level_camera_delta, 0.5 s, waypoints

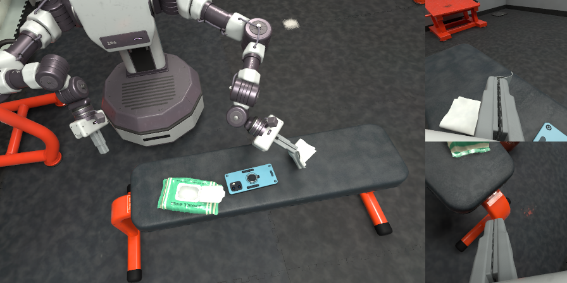R -409 791 459, 28 78 -57, -32 -48 -82, 0. L 222 803 452, 83 31 -46, -55 32 -77, 2. Camera 1301, -6 85 53, 100 7 0

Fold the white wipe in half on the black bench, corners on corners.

R500500500500500500500 L504498517484495509499
